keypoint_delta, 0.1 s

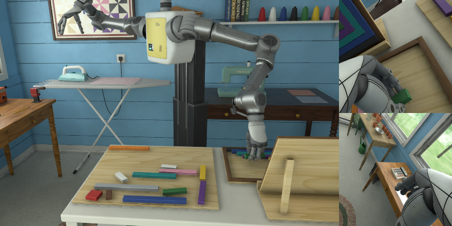R -570 57 1717, 0 100 0, -84 0 -54, 104, tips 9 -10 133, 25 112 135, 7 113 135, -11 113 131. L 335 547 1082, -3 95 32, -12 -32 94, 19, tips 16 -33 134, 25 -68 135, 7 -67 135, -11 -45 65. Base. Camera 604, -1 31 95, 100 2 0

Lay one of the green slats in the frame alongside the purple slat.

R500500500 L514508518515500495505492524t500495499i500502499m500502499r500500500 B500500500
